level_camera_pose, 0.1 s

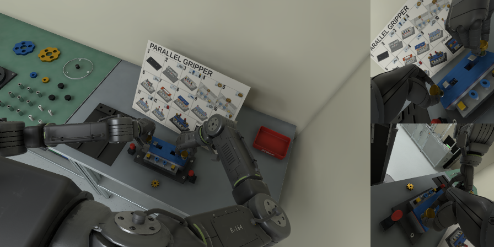R 41 778 376, 0 100 0, -100 0 10, 12, tips 15 22 104, 12 57 106, 6 37 56, -8 33 51, -18 33 46. L -90 776 434, 0 100 -1, -50 -1 -87, 12, tips 10 -23 104, 12 -59 105, 6 -36 56, -8 -34 50, -18 -33 46. Base. Camera 876, 5 84 54, 100 -6 0
R510695344500600500400500510012t500500500i500500500m500500500r500500500l500500500 L478694359500600499450499413012t500500500i500500500m500500500r500500500l500500500 B500500500

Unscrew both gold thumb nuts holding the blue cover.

R511694344497600502415497552015t498497500i500501500l501500500 L478694359497600498417496444013t500501500i500499500l501500500
